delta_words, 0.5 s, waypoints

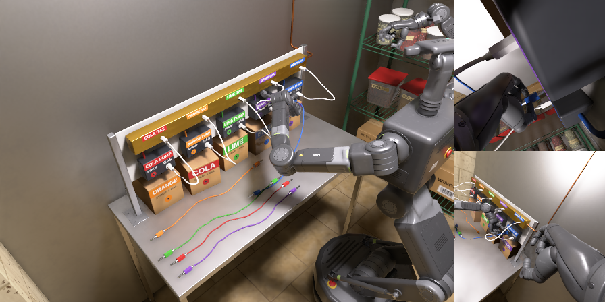R 655 644 1431, -46 88 -12, -86 -41 30, 18, tips 17 24 106, 17 70 108, 6 44 74, -10 40 66, -21 39 59. L 282 887 1407, 60 4 80, 5 -100 2, 3, tips 17 -34 105, 18 -59 107, 7 -45 63, -10 -43 56, -22 -42 51. Base. Camera 1103, -4 64 77, 100 6 0

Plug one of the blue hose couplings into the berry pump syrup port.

R left 1 away 1 tipnear 1 open 1t500500500i500501499m500500500r500500500l500500499 L left 15 up 4 away 15 tipaway 0 close 3t504474484i506526480m500500499r500500500l500500500 B500500500
